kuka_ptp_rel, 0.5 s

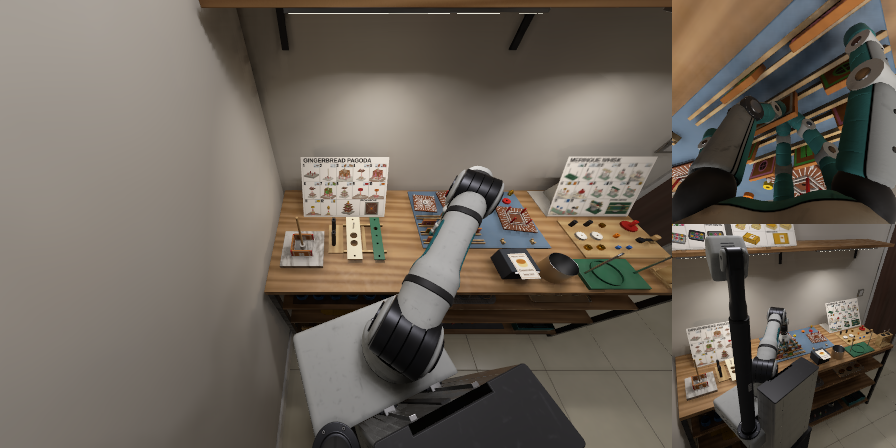R joints 55 67 61 -8 52 -29, 431 -570 916, -10 -5 -99, 93 -35 -7, 3, tips 0 -10 146, 90 -29 145, 6 7 146, -6 7 147, -92 -30 144. Torso joints 821. Base. Camera 13 156 1761, 58 -21 -79, -35 -94 0

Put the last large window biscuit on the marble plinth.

PTP_REL {A1 -2.95, A2 -13.98, A3 13.48, A4 1.78, A5 0.69, A6 14.62}
GRIP(0.0)
SET_index({index_x -1.1, index_y 0.7, index_z 0.7})
SET_little({little_x 1.9, little_y 0.5, little_z 0.9})
